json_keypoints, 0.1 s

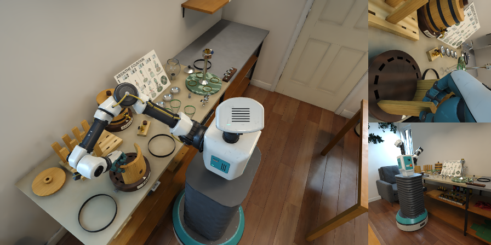R 313 -391 989, -26 38 -89, -75 -65 -6, 9, tips 16 35 125, 21 59 125, 5 59 126, -10 40 66, -22 39 60. Base. Camera 608 90 1857, -59 -33 -74, -51 86 3
{"arm": {"points": [344.4, -436.9, 1095.0, 324.0, -381.6, 989.4, 301.8, -400.9, 987.7], "thumb": [16.1, 34.7, 124.7], "index": [21.5, 59.2, 125.4], "middle": [4.6, 59.0, 125.8], "ring": [-9.7, 40.3, 66.0], "little": [-21.7, 38.9, 59.8]}, "base": [0.0, 0.0, 0.000]}

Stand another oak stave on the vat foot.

{"arm": {"points": [344.5, -436.9, 1096.2, 320.3, -384.9, 990.4, 305.2, -398.0, 989.3], "thumb": [15.1, 35.1, 124.7], "index": [21.4, 58.2, 125.4], "middle": [4.6, 58.0, 125.8], "little": [-21.5, 38.9, 59.3]}}
